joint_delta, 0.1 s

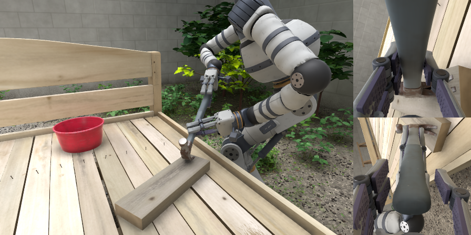R joints 91 24 67 129 3 27 -37, 197 141 227, -5 90 -44, -3 -44 -90, 60. L joints 158 140 -34 118 -95 72 -125, 213 303 143, 90 36 -23, -4 -46 -89, 26. Torso joints 306. Camera 14 1058 470, 31 -89 -33, -95 -32 -1

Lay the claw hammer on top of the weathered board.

R510519496518501497500500 L500501500499499500499474
